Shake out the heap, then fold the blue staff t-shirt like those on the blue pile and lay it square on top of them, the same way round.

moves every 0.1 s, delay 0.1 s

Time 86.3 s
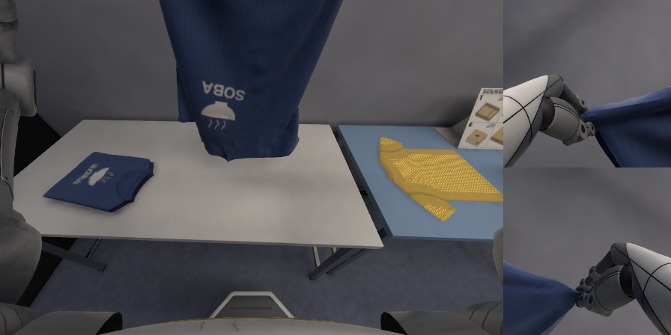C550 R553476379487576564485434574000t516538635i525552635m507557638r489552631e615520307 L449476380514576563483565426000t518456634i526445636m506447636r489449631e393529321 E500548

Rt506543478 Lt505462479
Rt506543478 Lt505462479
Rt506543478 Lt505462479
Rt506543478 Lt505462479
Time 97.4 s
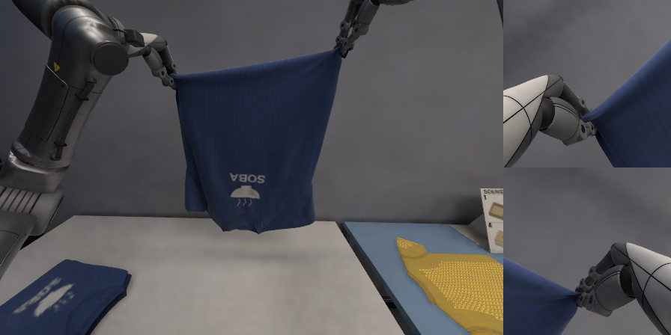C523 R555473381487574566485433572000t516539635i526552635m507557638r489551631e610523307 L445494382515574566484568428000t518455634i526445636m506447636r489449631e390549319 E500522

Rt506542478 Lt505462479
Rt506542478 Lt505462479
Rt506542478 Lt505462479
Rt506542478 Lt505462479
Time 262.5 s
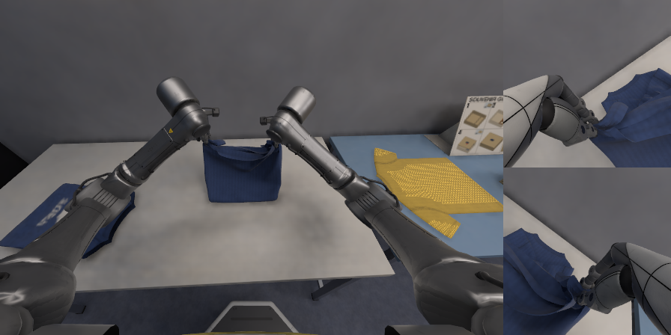C548 R522608383500600500494500600000t517542635i526554636m505555637r489552632e581608312 L456602381500600500506500400000t517459635i526446636m508449635r489449631e399601312 E500546

Rt506541478 Lt506458478
Rt506541478 Lt506458478
Rt506541478 Lt506458478
Rt506541478 Lt506458478
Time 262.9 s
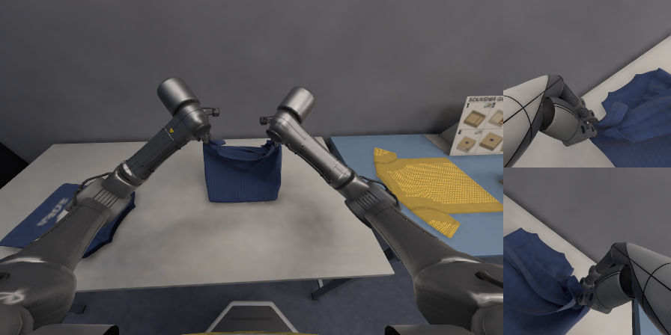C548 R522608383500600500494500600000t517542635i526554636m505555637r489552632e581607312 L456602382500600500506500400000t517459635i526446636m508449635r489449631e399601311 E500546

Rt506541478 Lt506458478
Rt506541478 Lt506458478
Rt506541478 Lt506458478
Rt506541478 Lt506458478
R500500499t506541478 L500500499t506458478
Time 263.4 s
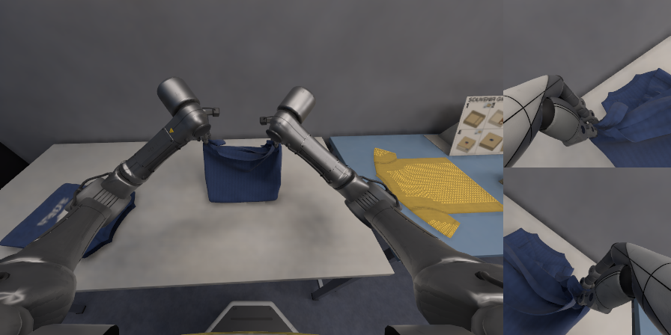C548 R522608383500600500494500600000t517542635i526554636m505555637r489552632e581607312 L456602382500600500506500400000t517459635i526446636m508449635r489449631e399601312 E500546

R500506504t506541478 L500507505t506458478
R500514510t506541478 L499516512t506458478
R500519514t506541478 L499521516t506458478
R499520514t506541478 L498522516t506458478
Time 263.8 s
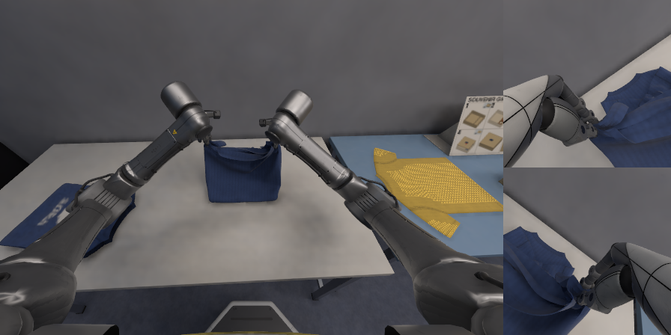C548 R522612386500600500494500600000t517542635i526554636m505555637r489552632e580608312 L456607386500600499505499400000t517459635i526445636m508449635r489449631e399602311 E500546

R499520513t506541478 L498522516t506458478
R499519513t506541478 L498522515t506458477
R500519513t506541478 L498522515t506458478
R500519514t506541478 L498522516t506458478
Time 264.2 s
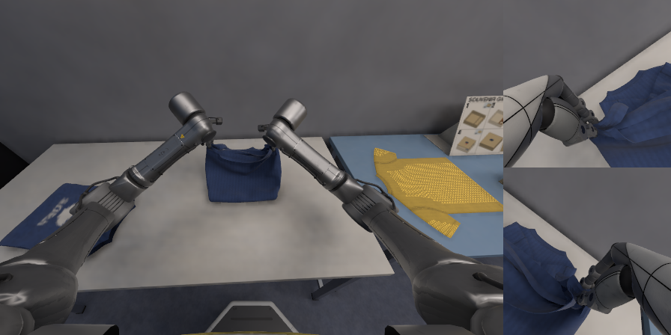C548 R521621392500600499494501600000t517542635i526554636m505555637r489552632e579610311 L455616393500600499505499400000t517459635i526445636m508449635r489449631e400604310 E500546

R500519514t506541478 L499522516t506458478
R500519514t506541478 L499522516t506458478
R500518514t506541478 L498521516t506458478
R499516514t506541478 L498519516t506458478
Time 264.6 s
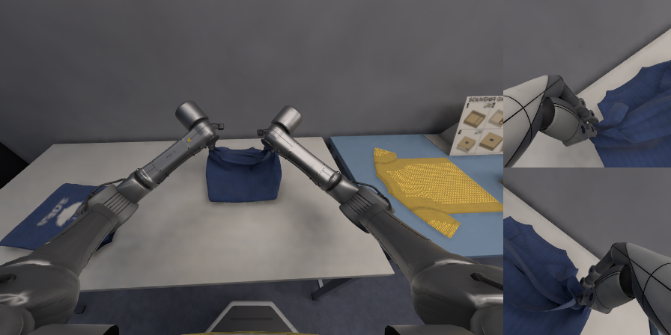C548 R521630399500600499494501600000t517542635i526554636m505555637r489552632e577611311 L454626400500600499505499400000t517459635i526445636m508449635r489449631e403606310 E500546

R499515514t506541478 L498519517t506458478
R499515514t506541478 L499519517t506458478
R500515514t506541478 L499519516t506458478
R500515514t506541478 L498518516t506458478
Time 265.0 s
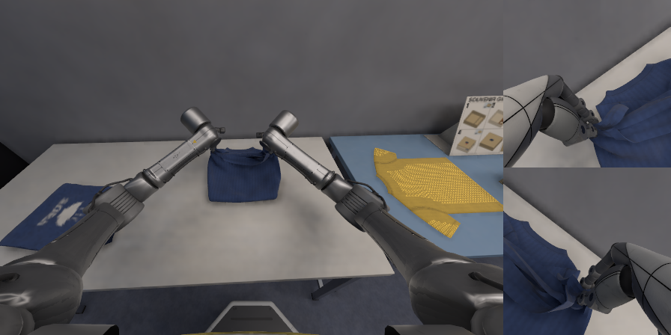C548 R521636405500600499494501600000t517542635i526554636m505555637r489552632e574610312 L454634406500600499505499400000t517459635i526445636m508449635r489449631e406607311 E500546

R500515513t506541478 L498518516t506458478
R500515513t506541478 L498519517t506458478
R500515514t506541478 L498519517t506458478
R499514514t506541478 L499518516t506458478
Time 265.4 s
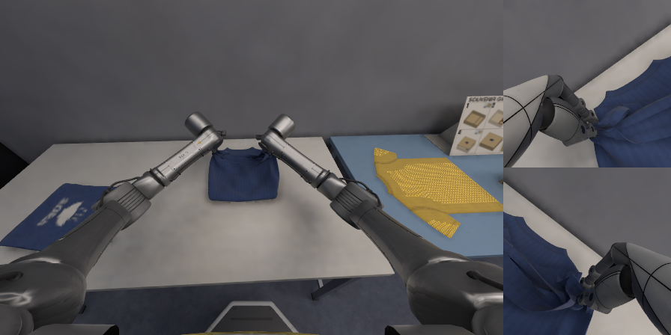C548 R521643411500600499494501600000t517542635i526554636m505555637r489552632e571610313 L453642414500600499506499400000t517459635i526445636m508449635r489449631e410607313 E500546

R500509508t506541478 L499511510t506458478
Rt506541478 Lt506458478
Rt506541478 Lt506458478
R500498498t506541478 Lt506458478
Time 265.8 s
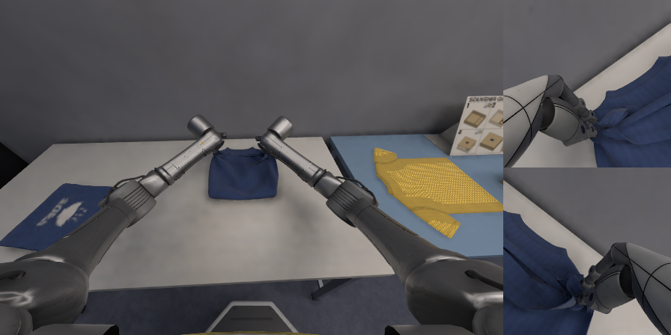C548 R521648415500600500494500600000t517542635i526554636m505555637r489552632e568609314 L453647418500600499505499400000t517459635i526445636m508449635r489449631e414606314 E500546

Rt506541478 Lt506458478
Rt506541478 Lt506458478
Rt506541478 Lt506458478
Rt506541478 Lt506458478
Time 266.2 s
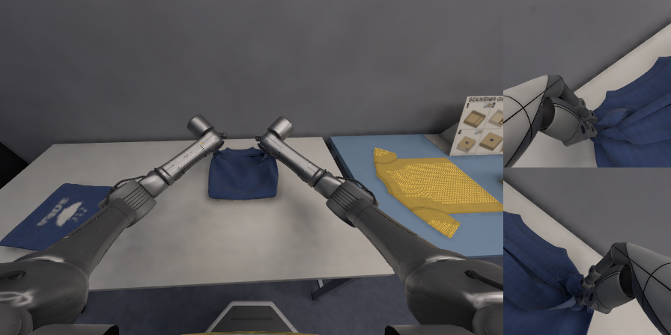C548 R521648415500600500494500600000t517542635i526554636m505555637r489552632e568609314 L453647419500600500506500400000t517459635i526445636m508449635r489449631e414606314 E500546

Rt506541478 Lt506458478
Rt506541478 Lt506458478
Rt506541478 Lt506458478
R498499499500501500500t506541478 L501500499t506458478
R494500500500502500500t506541478 L503500499t506458478e503497503
R490500500500502500500t506541478 L505500500t506458478e505497503
R489500499500502500500t506541478 L506500500t506458478e506498503
